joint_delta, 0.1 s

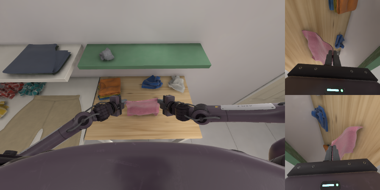R joints 73 60 -124 123 9 -37 9, 445 -110 205, 64 38 -67, -72 -1 -69, 2. L joints -6 50 -34 123 -13 -38 -22, 444 113 205, 64 -37 -67, 72 0 69, 4. Torso joints 904. Base. Head 0 58. Camera 123 0 800, 53 0 -85, 0 -100 0

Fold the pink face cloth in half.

R487466517437471531539499 L534465489437477518496502 B500500500
